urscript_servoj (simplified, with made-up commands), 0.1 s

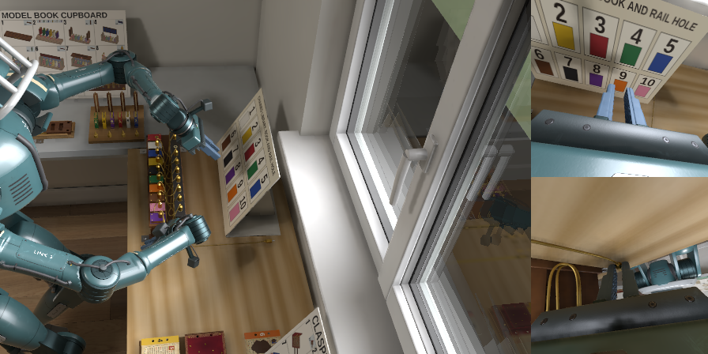R joints 70 8 -88 58 -63 95 -110, 400 16 17, -67 25 -70, -35 -94 0, 10. L joints 85 46 -76 109 52 -86 -111, 566 211 209, 64 10 -76, 17 -99 1, 17. Torso joints 294. Base. Camera 633 -1056 1349, 5 72 -69, 100 1 8
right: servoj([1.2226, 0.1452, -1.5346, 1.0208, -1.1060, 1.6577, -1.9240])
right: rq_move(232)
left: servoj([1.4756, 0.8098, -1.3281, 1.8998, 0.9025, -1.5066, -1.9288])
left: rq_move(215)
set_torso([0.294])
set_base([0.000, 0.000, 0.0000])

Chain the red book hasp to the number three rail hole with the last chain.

right: servoj([1.2417, 0.1734, -1.5326, 1.0812, -1.1169, 1.6525, -1.9152])
right: rq_move(254)
